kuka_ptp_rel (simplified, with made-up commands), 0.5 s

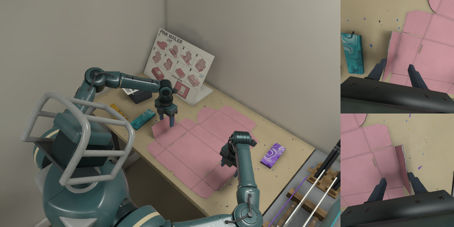R joints 85 35 -83 77 -93 91 -137, 553 -192 85, 1 5 -100, -1 -100 -5, 60. L joints 108 31 -121 77 113 -72 39, 553 197 85, 0 -4 -100, 1 -100 4, 61. Torso joints 371. Base. Camera -91 -476 1089, 49 50 -71, 71 -70 1

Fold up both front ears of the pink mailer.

R: PTP_REL {A1 -0.63, A2 8.62, A3 0.95, A4 20.89, A5 1.02, A6 1.00, A7 12.19}
R: GRIP(69.8)
L: PTP_REL {A1 7.40, A2 7.61, A3 -3.07, A4 21.05, A5 -3.00, A6 3.44, A7 11.68}
L: GRIP(70.0)
